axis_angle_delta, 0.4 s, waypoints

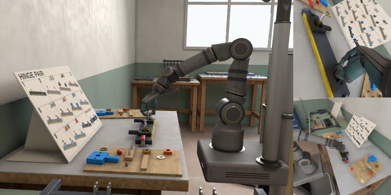R 410 -7 48, 7 0 -100, 86 50 6, 0, tips 15 29 90, 16 43 92, 5 38 54. Base. Camera 336 1143 327, 7 -98 -17, -100 -7 2

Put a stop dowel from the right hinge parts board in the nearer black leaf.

position: 0.1 0.0 -1.1; gripper: 0.0; thumb: 0.0 0.3 -0.1; index: 0.0 -0.3 -0.2; middle: 0.0 -0.1 0.1
base: 0.0 0.0 0.0
